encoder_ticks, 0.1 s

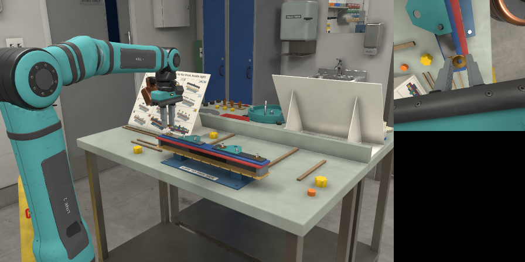R joints -1 -11 107 1 83 -74, 549 12 139, 0 1 -100, -97 26 0, 24. Base. Camera -461 -635 477, 85 44 -30, 46 -89 -3
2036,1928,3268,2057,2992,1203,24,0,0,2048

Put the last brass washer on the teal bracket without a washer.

2137,1927,3273,2050,2988,1103,1,0,0,2048
